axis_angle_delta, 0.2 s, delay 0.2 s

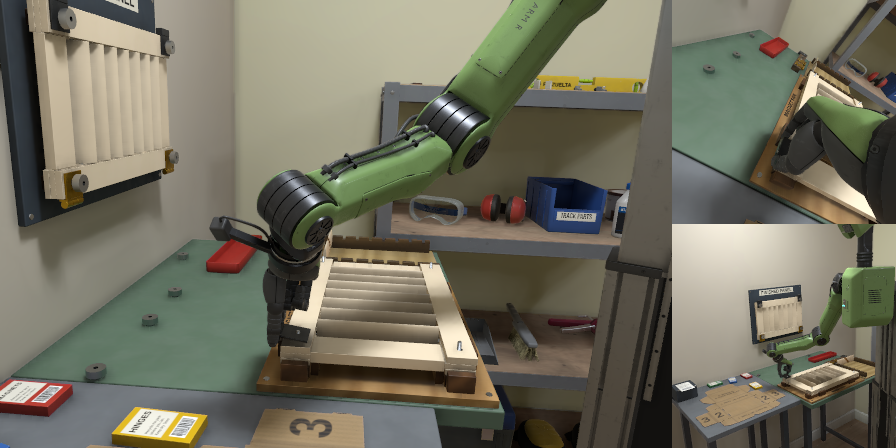R 346 -488 58, 5 -10 -99, -86 -50 0, 18, tips 16 25 124, 15 70 125, 7 44 63, -10 43 55. Base. Camera 853 -72 364, -82 -53 -23, -55 84 4

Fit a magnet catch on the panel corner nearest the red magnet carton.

position: -0.2 0.0 0.0; rotation: -0.72 0.68 -0.14 0.1; gripper: 0.2; thumb: 0.2 1.7 -0.4; index: 0.2 -1.8 -0.5; middle: 0.0 0.0 0.0; ring: 0.0 0.0 0.0
base: 0.0 0.0 0.0
